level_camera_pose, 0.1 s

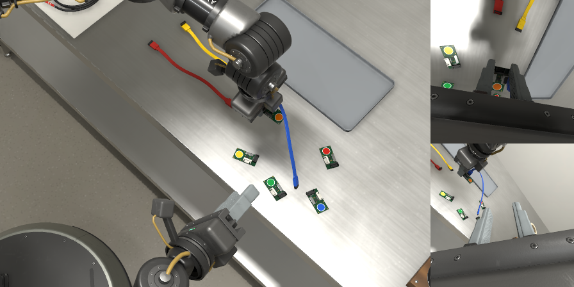R 46 909 341, 57 30 76, 53 -85 -6, 34. L 100 1092 609, 16 96 22, 63 -27 73, 24. Camera 1980, 0 90 43, 100 0 0
R511727335557530576553415494034 L525773402516596522563473573024

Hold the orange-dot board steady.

L524771404518595526565468569019
